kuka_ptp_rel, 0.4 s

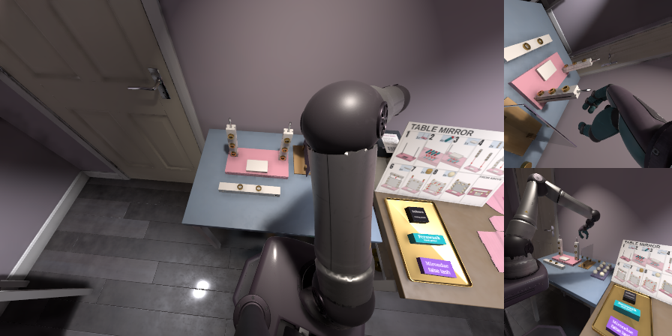R joints -41 36 -59 96 -97 -86 23, 553 145 264, 46 24 -85, -31 94 10, 26, tips 15 26 124, 23 67 125, 6 67 125, -10 40 66, -21 39 60. Torso joints 634. Base. Camera 6 179 745, 49 19 -85, 36 -93 0

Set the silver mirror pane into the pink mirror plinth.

PTP_REL {A1 2.08, A2 4.02, A3 1.03, A4 -3.00, A5 -1.29, A6 -0.04, A7 1.66}
GRIP(25.7)
